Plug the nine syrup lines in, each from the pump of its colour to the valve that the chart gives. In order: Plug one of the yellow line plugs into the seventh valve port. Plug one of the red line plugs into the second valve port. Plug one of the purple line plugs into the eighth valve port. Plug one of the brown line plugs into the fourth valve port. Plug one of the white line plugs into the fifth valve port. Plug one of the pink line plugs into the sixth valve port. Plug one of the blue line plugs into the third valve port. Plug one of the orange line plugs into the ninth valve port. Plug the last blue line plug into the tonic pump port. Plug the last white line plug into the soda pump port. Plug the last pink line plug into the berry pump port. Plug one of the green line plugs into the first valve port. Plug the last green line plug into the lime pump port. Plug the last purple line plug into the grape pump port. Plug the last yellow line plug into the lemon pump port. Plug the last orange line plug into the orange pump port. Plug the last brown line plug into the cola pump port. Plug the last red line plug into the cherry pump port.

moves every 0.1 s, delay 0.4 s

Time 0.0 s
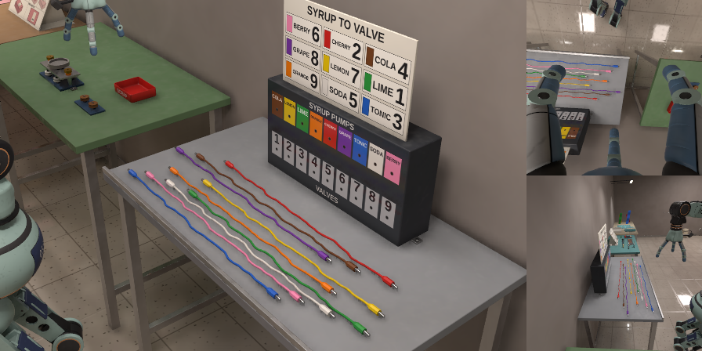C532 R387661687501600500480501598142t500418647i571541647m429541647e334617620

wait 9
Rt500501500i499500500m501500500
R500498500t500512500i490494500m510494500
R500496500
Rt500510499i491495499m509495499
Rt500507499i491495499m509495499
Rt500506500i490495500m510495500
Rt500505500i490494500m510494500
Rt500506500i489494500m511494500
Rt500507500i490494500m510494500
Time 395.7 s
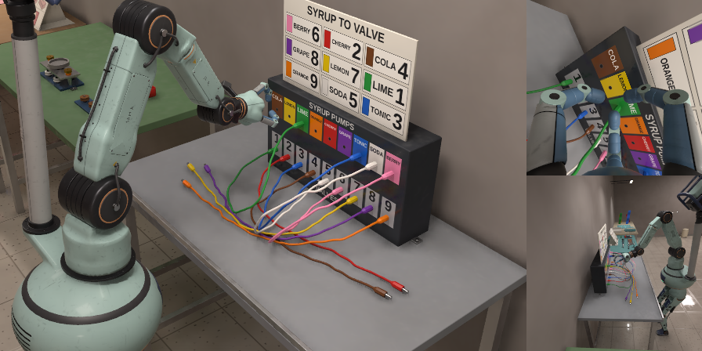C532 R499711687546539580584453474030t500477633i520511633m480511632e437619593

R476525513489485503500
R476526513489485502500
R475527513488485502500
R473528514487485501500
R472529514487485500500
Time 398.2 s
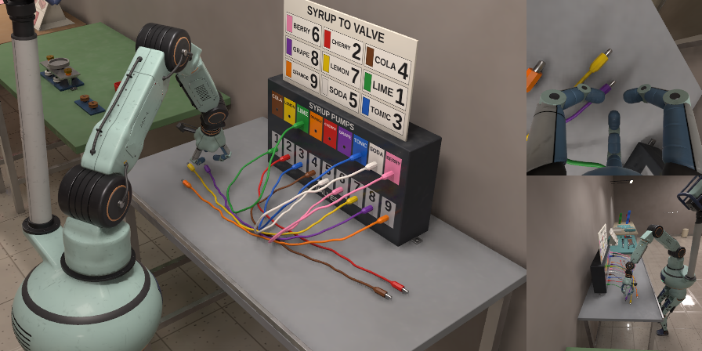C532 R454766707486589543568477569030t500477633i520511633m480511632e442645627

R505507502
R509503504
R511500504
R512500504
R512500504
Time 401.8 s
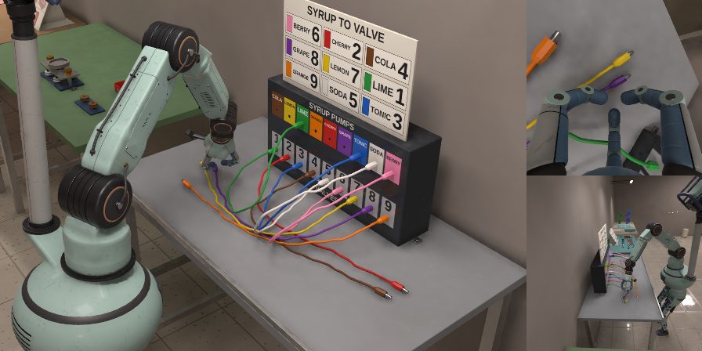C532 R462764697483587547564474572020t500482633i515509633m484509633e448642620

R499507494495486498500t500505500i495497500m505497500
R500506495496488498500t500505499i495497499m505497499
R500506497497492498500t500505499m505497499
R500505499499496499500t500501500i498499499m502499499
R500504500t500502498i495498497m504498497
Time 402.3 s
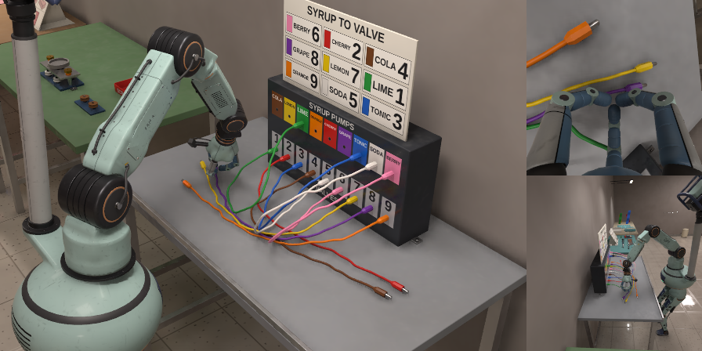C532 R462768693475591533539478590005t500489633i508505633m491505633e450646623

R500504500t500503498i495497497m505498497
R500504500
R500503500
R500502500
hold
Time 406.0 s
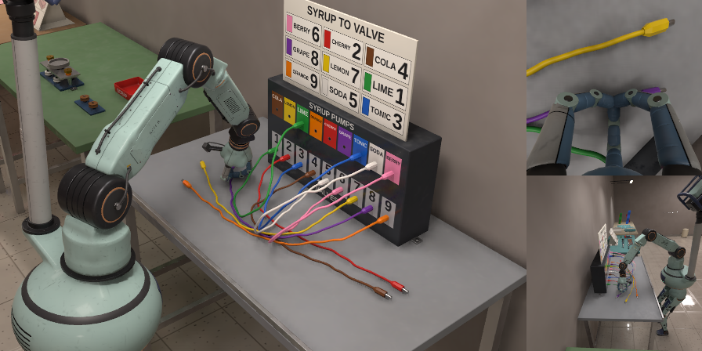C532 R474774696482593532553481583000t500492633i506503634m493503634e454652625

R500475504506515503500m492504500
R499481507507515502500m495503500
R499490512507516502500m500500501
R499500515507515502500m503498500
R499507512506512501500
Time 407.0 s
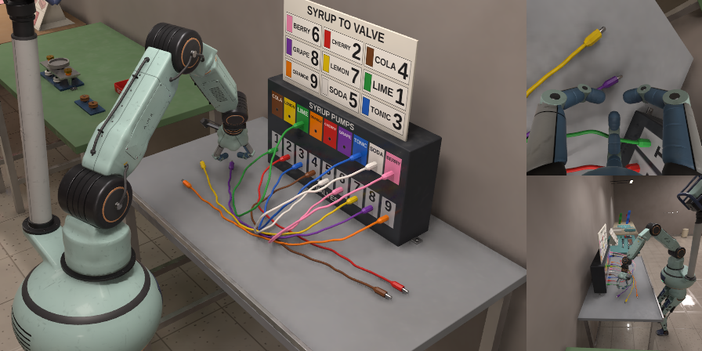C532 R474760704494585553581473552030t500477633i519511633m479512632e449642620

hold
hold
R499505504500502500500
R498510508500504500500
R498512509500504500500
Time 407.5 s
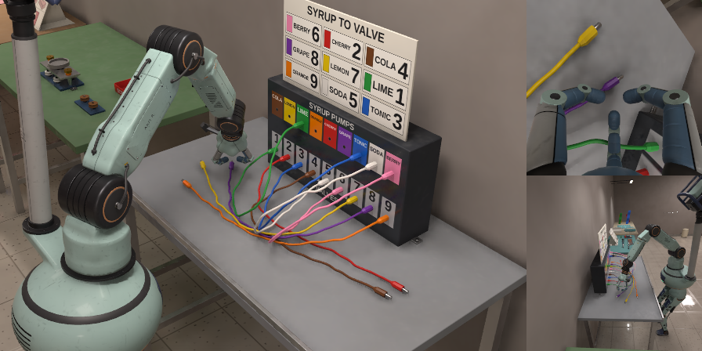C532 R474763704496584554583473549030t500477633i519511633m480512632e449644621

R498512509500504500500
R498512509500504500500
R499511509500504500500
R499510507
R499509505500502500500
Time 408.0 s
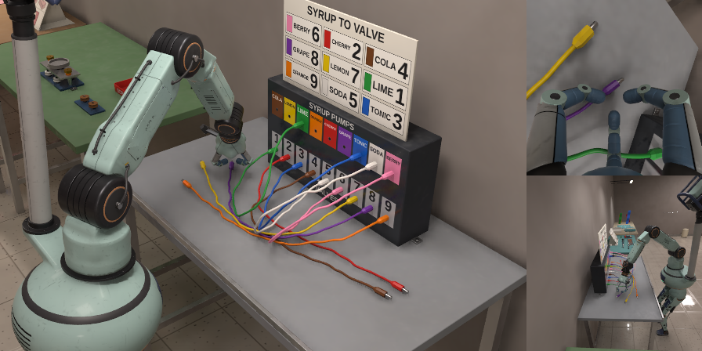C532 R473767707498584554585473545030t500477633i519511633m480512632e449647625

R500508503
R500507501
R500505500
R500503500
R500502500
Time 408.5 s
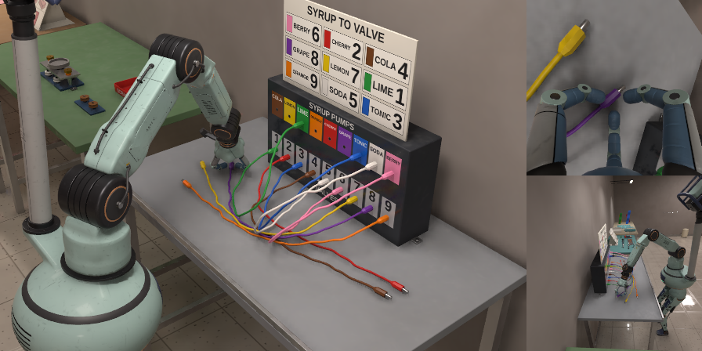C532 R472773711501584554588473540030t500477633i519511633m480512632e449652628

R500502500
Rt500499500
hold
Rt500504500i496498500m504498500
R501502500t500504501
R501503500i496498500m504498500
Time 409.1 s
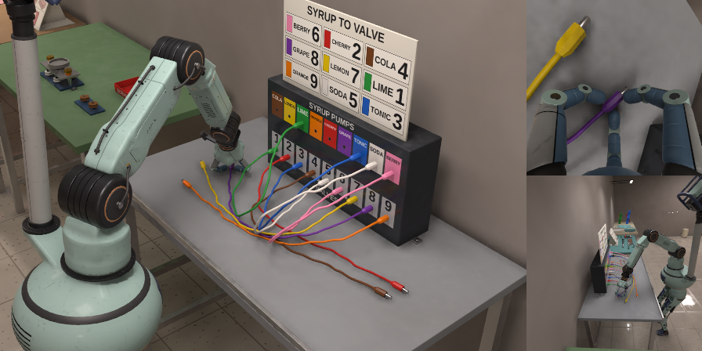C532 R472774711501584554588473540029t500478632i519511633m480512632e449653629

Rt500503501i495497500m504498500
R501504501t500503500i499500500m504498500
Rt500504500i500500499m504498500
R501505500500500500500t500500499i498499499m501499499
Rt500501498i495497498m503498497
Rt500501498i494496497m503497496
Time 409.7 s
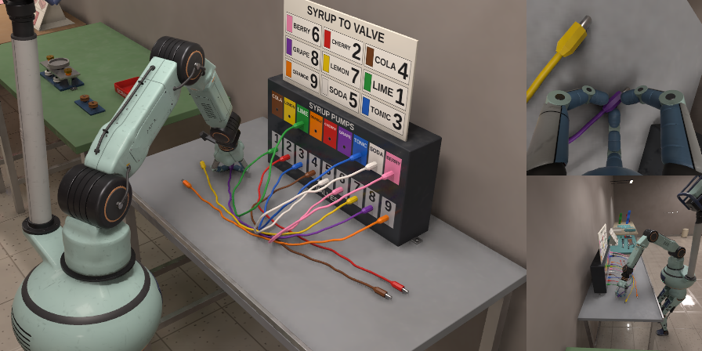C532 R472775711501584554588473540019t500483633i516509633m485509633e449653629

Ri494497498m503497498
hold
hold
R500499499504494500500i496498500
R500494499508488500500t500502499
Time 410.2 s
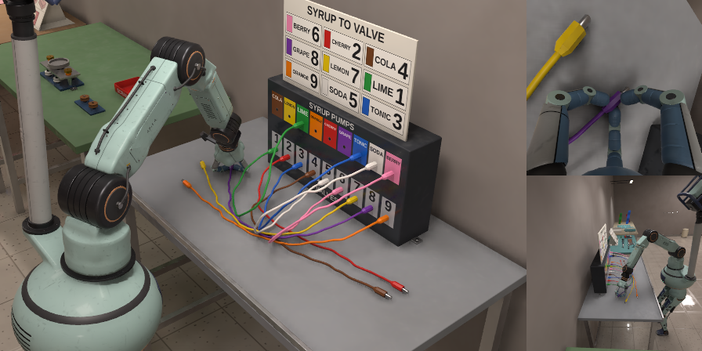C532 R472775711501584555588473540017t500484632i515508631m486509631e449653629

R500489499511486501500i499499500
R500486499513487501500t500504499i499499500m504496497
R500487499516492502500t500505498i498499499m505496496
R500488499518497503500m506495496
R501488498519499503500t500506497i497498499m507494495
R502484498518501502500i497498499m507493495
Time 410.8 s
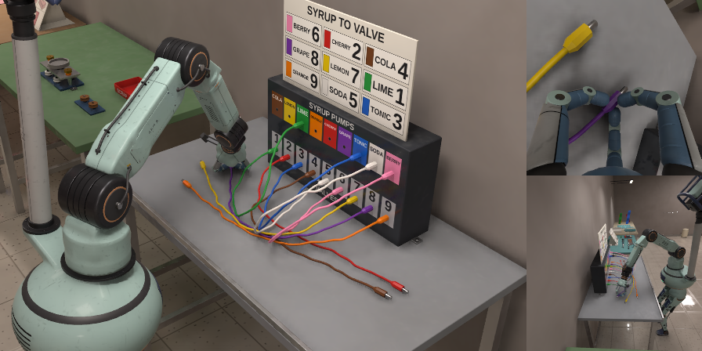C532 R472771711491576564581468550015t500484632i512507631m486508632e454653626

R504472495512507500500t500507496i497498499m508492494
R506460491507512497500i494497496m510493494
R509455487503514496500i495497497m509494494
R512457484501514496500t500508495i494497496m510493493
R515457482501515496500m511492492
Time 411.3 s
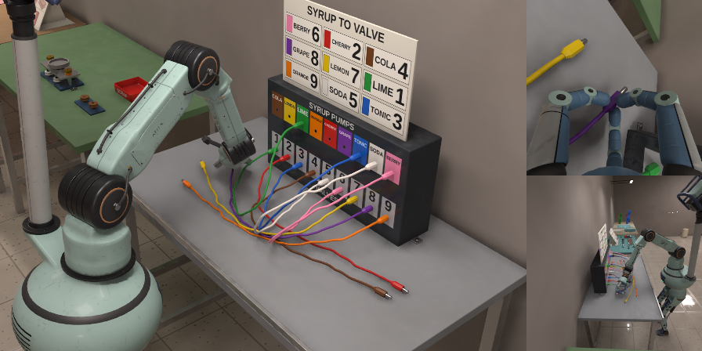C532 R473762711487552584581457539013t500485632i510506630m486509632e457651622

R517459480500515496500t500510494i494497497m512491491
R518458480499515495500i495497498m512491490
R518459479498515495500t500510493i496498499
R519460479497516496500i498499500
R520461478497516497500
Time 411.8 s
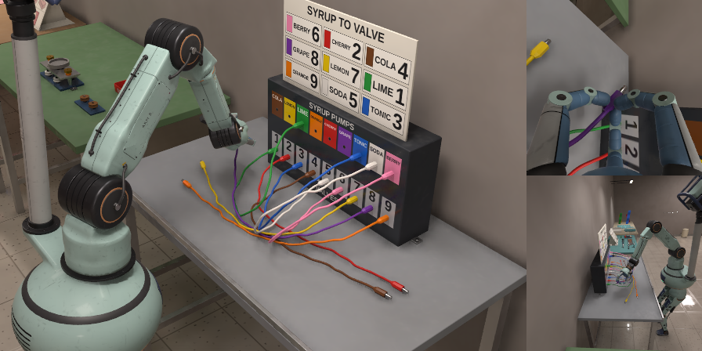C532 R480738703514548587585449515010t500485633i507504627m488509633e447632609

R523468474496516497500i500500502m510489489
R528476471495516497500
R531487469494515498500
R533494466494515499500t500510492i501501504m509488489
R534498465493515499500
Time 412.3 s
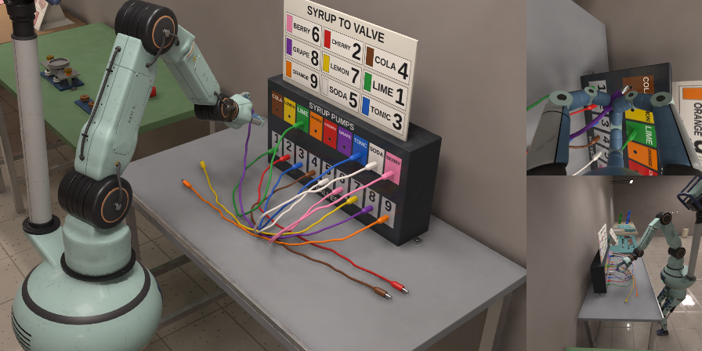C532 R492717690541549577581442493007t500485633i504503625m489510633e435619594

R534499466493515500500
R534501466493515501500i502501505m509487489
R536501465493516502500
R535501466493515502500
R536502466493515503500m509486488
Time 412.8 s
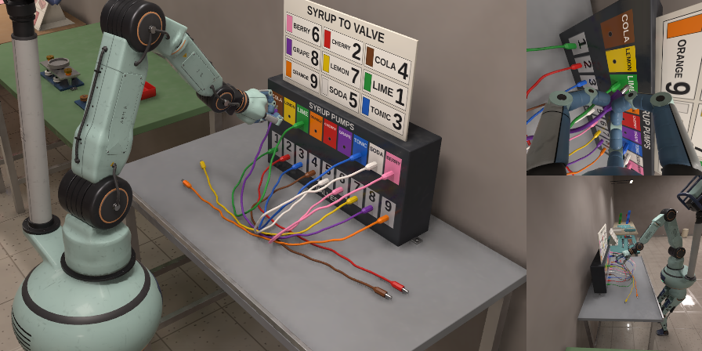C532 R509712672561555557575438478007t500485633i504502625m489510633e433616587

R535507466494514504500
R531514469495512503500
R524521476496508502500t500511491i502502505
R517525485
R513521496t500510492i505503507m508487490
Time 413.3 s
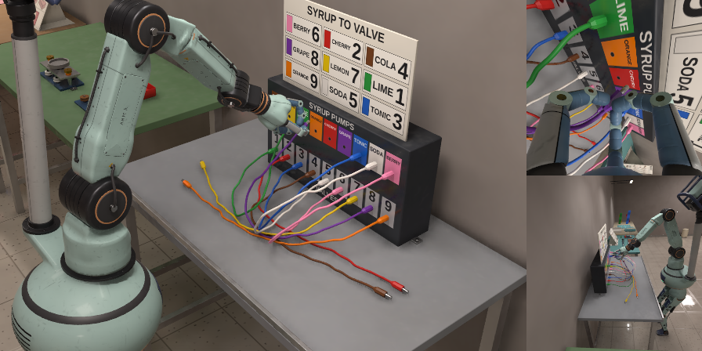C532 R528713652571563531570438465008t500485633i505502626m488509633e438617586

R511514503t500509493i505503506m507489491
R510508506
R509505507i502501502m509490491
R506502506t500509493m509491491
R505500505i499499499
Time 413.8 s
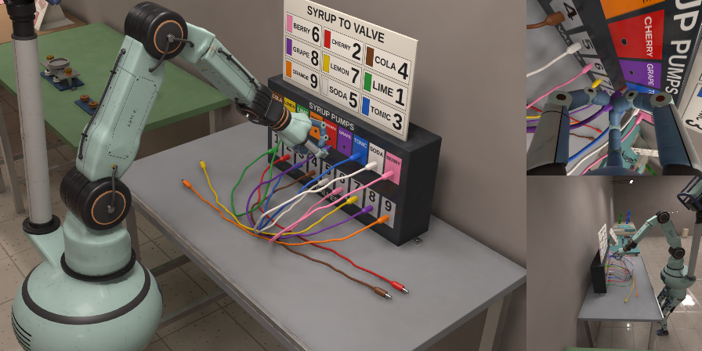C532 R539723644571567522569439461010t500484633i506504629m487508633e446622590

R504500503
R503500502
hold
hold
R500500500i498498499m510492492
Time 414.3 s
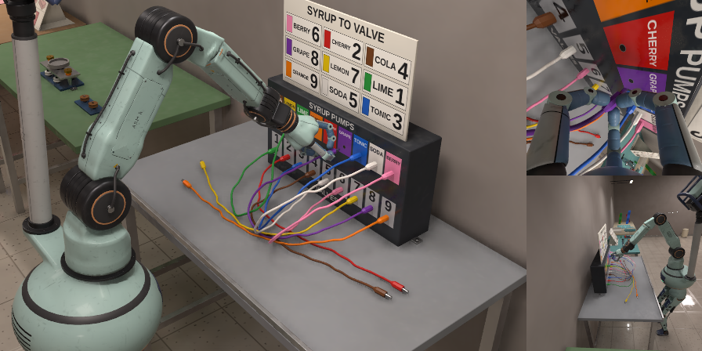C532 R543725647572566521569438461013t500485633i509506631m485508633e449624592

hold
R500500500499500500500
R501500501496498499500
R502500502492495497500
R503500502490494496500
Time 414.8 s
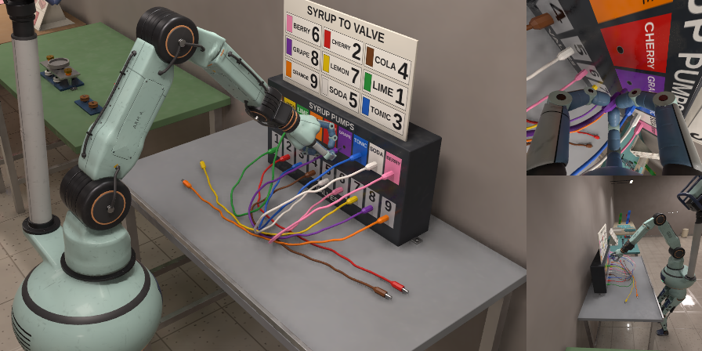C532 R544725647572566522569438461012t500485633i509505631m485508633e449624593

R503500502490494497500
R503500502491495497500
R503500502493496497500t500508494i498498498m510493492
R503501502496498499500
R503501501498499500500
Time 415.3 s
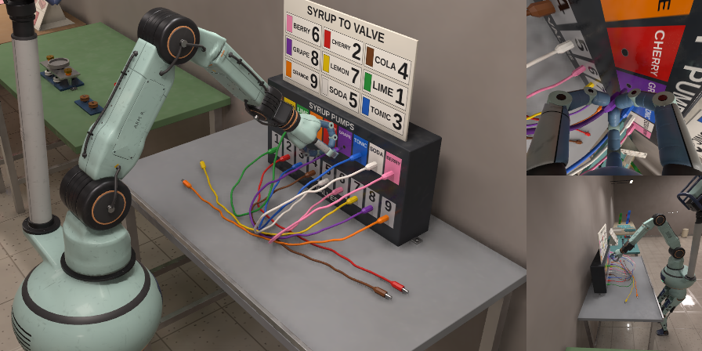C532 R545725648573566518568431476012t500485633i509505630m485508633e450625594

R503501501
R503500501
R503500502
R503500502
hold
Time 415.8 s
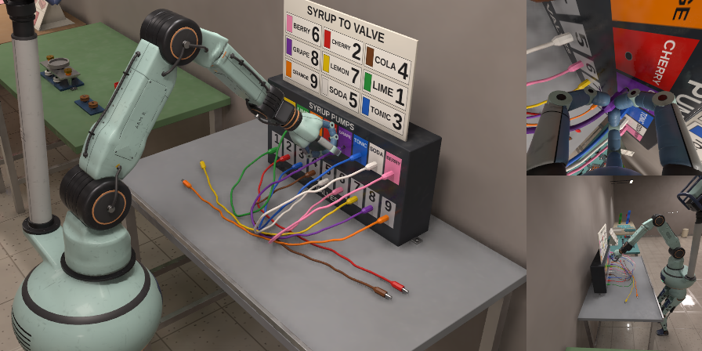C532 R547725649574566516568428484011t500485632i508504629m486508633e451627595

R501500501
Ri498499499m512493491
Ri498499500m511493492
Rt500509494i496498499m513492491
R502499501t500510493i495498498m514492490
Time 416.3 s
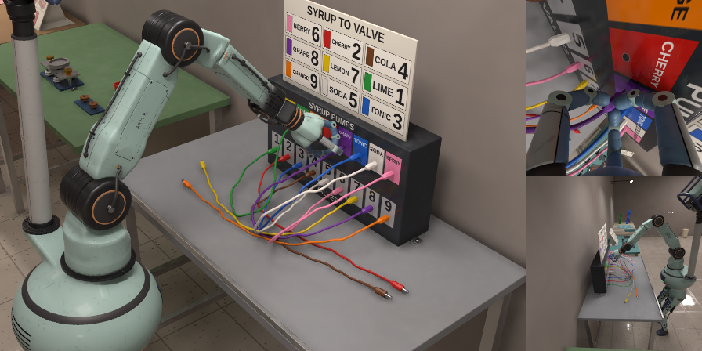C532 R547725649574566516567428484011t500485632i508504629m485508633e452627596

R503499502501500499500
R503500503501499499500m515492489
R503500503501498498500
R504500503
R504500503502499499500
hold
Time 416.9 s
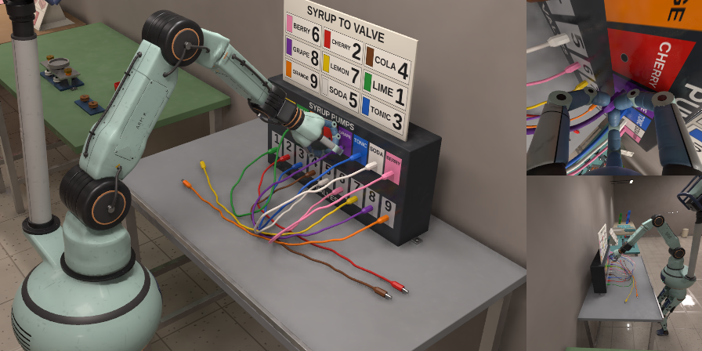C532 R548725650574565517567428484011t500485632i507504628m485508633e452627596

Ri498499500
hold
hold
R501502500t500505497i499499500m508496495
R500503499t500499500i499500500m501500500
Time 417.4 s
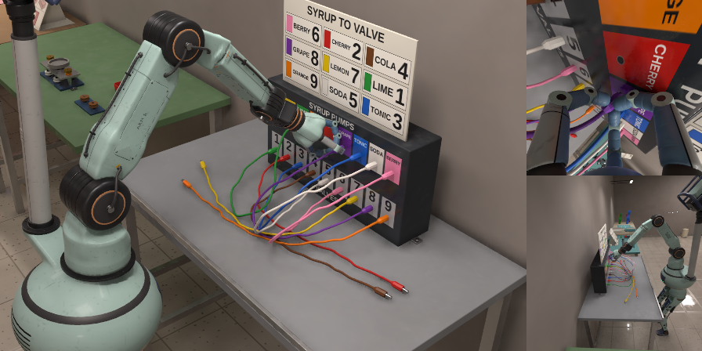C532 R549725650575563520566427483010t500485632i506504628m485508633e452628596

Rt500498500i502501500m498501500
R500502499501500500500t500495500i504502500m496502500
R501502498507500499500t500492501i511506502m493503500
R501502497513499498500t500493500i513507504m493503499
R501502496516499498500t500497500i514508505m498501500
R501501497517499497500i512507505
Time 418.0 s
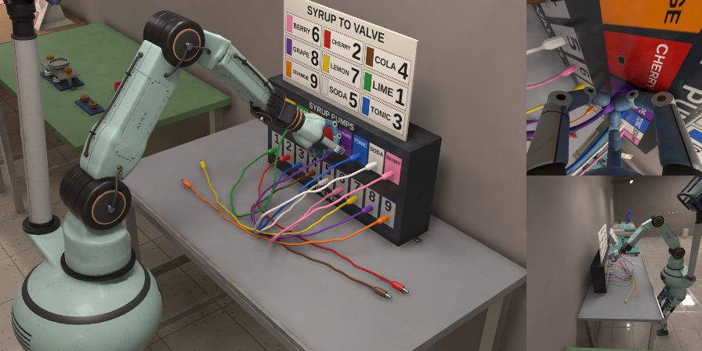C532 R549725650575563520566427483012t500484632i507504628m485509633e453627596

R501501498517498497500i509506504
R501502499517498497500
R501502499518498498500i501501501
R501502498518498498500i496497499
R500503499517498497500i494497499
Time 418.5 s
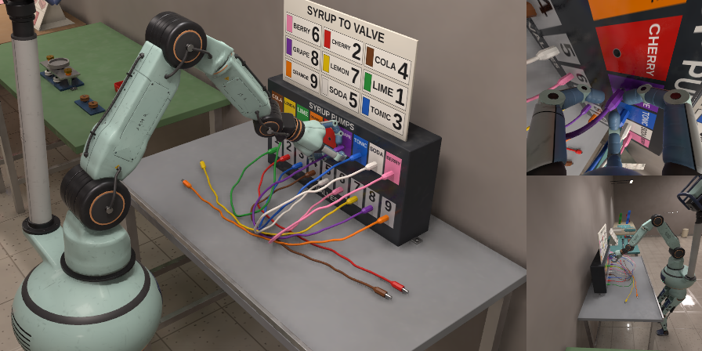C532 R549726649577552536563430466032t500477633i523513632m480512633e455627593

R500504499518498497500i495497499
R501504499518498497500m498498499
R501504499517498497500m498497500
R501503499511499498500m497497500
hold
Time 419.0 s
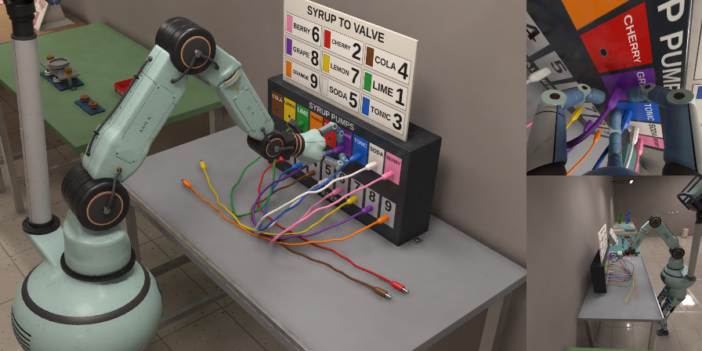C532 R549726649578534553562442447031t500477633i522513633m482513633e461631592

hold
Rm498499500
hold
Rm499500500
Rm501501500
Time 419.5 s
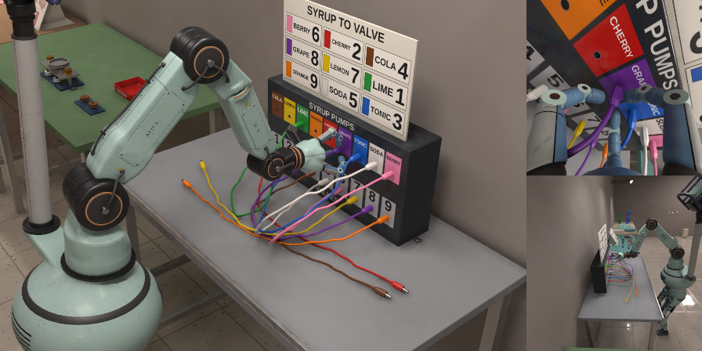C532 R548726649577521560562451438029t500477633i520512633m481511632e466635593

Rt500505500i495497500m505499500
R500498500
Ri495497500m505498500
R500498500t500501500i495497500m504498500
Rt500498500i495497500m504498500
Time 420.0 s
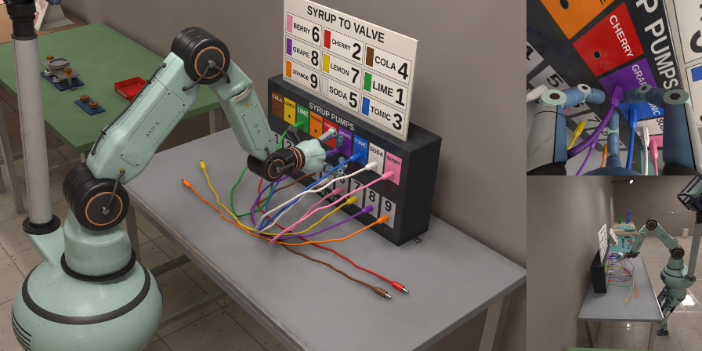C532 R549727649577521560561451438030t500477633i520512633m479510632e466636593

Ri495497499m504498500
R500500500i500500499m504498500
Rm504498500
Rm504498500
R501500501m504498500
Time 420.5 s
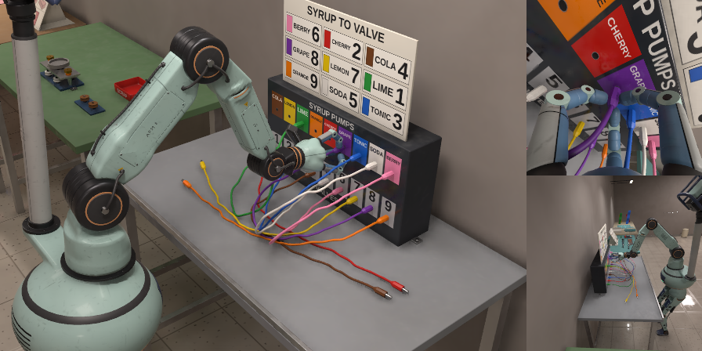C532 R549726649577521560561451438018t500480633i513507633m486508632e465635592

R502500502m504498500
R503500502m504497500
R503500502t500504499i497498499m503498498
R503500503t500507497i494496496m505497495
R502500503i493496495m506497494
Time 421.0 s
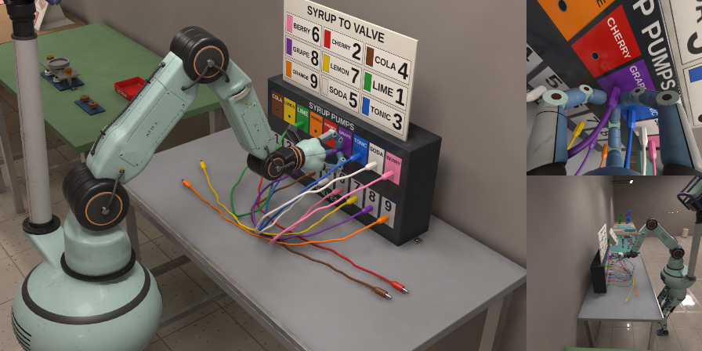C532 R549726649577521560561451438014t500479633i513508632m492505633e466635593

R503501503t500507496i492495494m507496494
R504501503t500507496i490493493m508495494
R505501504t500508496i489493493m509495493
R505501505t500509495i488492491m510494492
Rt500510495i486491491m511494492
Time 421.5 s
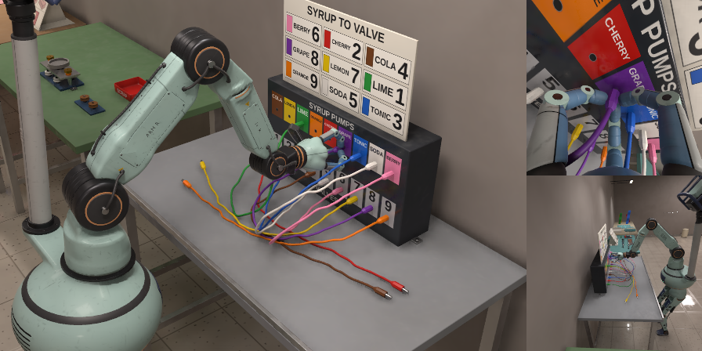C532 R550726650577521560561451438011t500481632i513508632m494504631e466636593

Rm511494492
Ri487491491
hold
hold
R505501504
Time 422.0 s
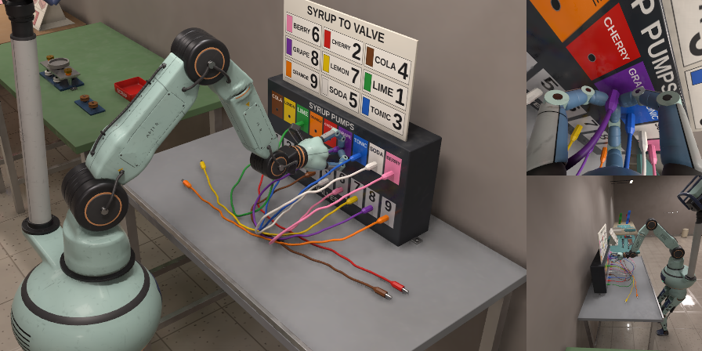C532 R551725650577521560561451438011t500482631i512508631m494504631e466636593

hold
R506501505
hold
R506502505
Rm511495493
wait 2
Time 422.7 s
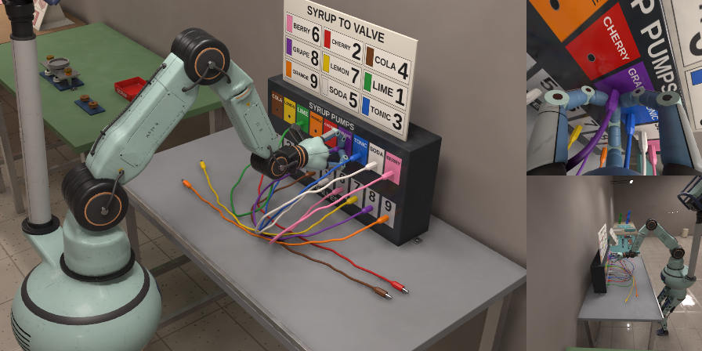C532 R551726650577521560561451438011t500482631i512509631m494503630e466636593

Ri488489491
Rt500510495i492491494m509496495
Rt500510495m510495493
hold
R501500501t500506496i497495497m504498496
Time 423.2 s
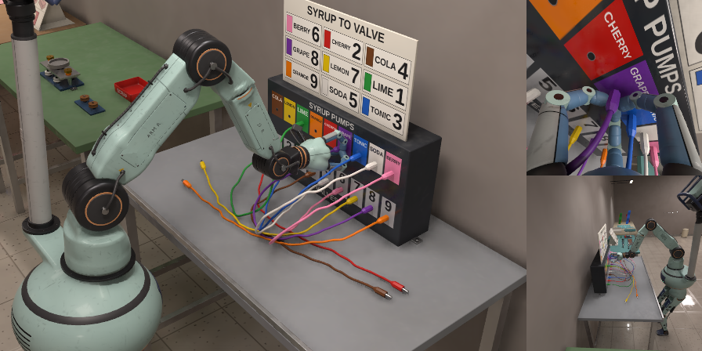C532 R552727651577521560562451438004t500484631i506508628m496502629e467637593

R500503500t500499500i506500502m493505501
R500503500t500494501i512504504m485510503
Rt500492501i514505504m485510503
Ri513504503
Ri509501501m495503501
Rt500500501i502499500
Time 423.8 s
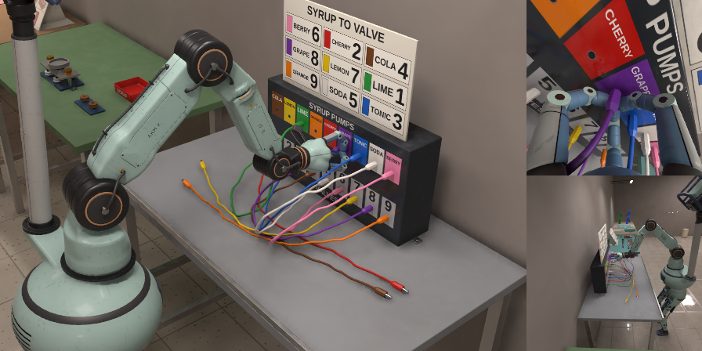C532 R552727651577521560561451438007t500484631i508509629m494503629e468637593

Rt500501500i499499500
Rt500501500
R499500500
R497499500
R495498501i499500500
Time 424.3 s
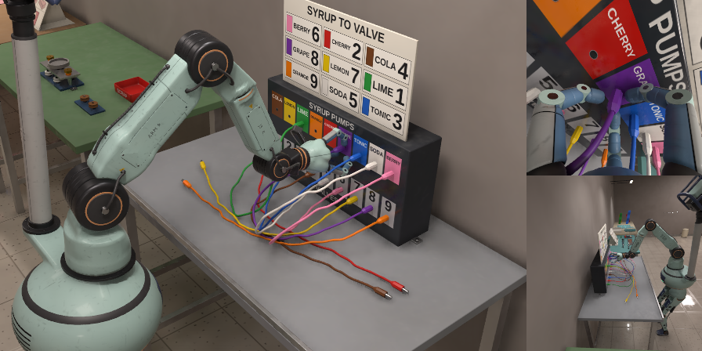C532 R552727651577521560561451438030t500477633i521512633m481511632e468637594

R494498501
R494499500
R496500499
hold
hold
hold
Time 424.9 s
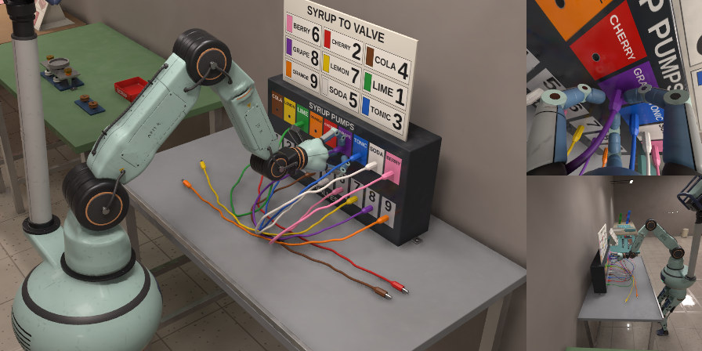C532 R550727651577521560561451438029t500477633i520512633m480511632e466636594

R500498501t500505500i496497500m504498500
R500497501
R500497500i496497500m504498500
Rt500504500i496498500m504497500
Ri496498500m504497500
Rt500504500i495498500m504497500
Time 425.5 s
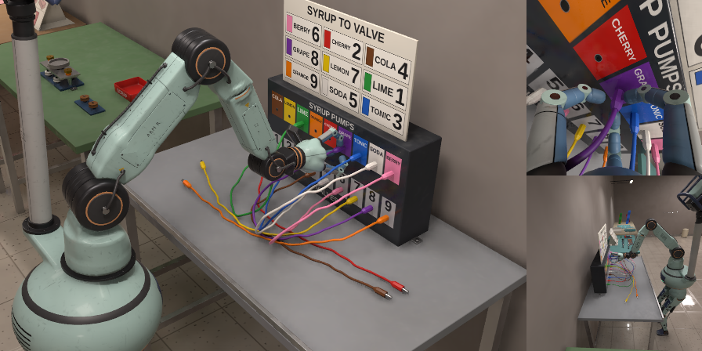C532 R549726651577521560561451438025t500480633i518511633m482511632e466636594

Rt500499500i499500500m504498500
Ri500500499m504498500
R501501501t500503498i495497497m504498498
R502501502t500510494i488493491m510494491
R503500503t500513492i484490488m514492488
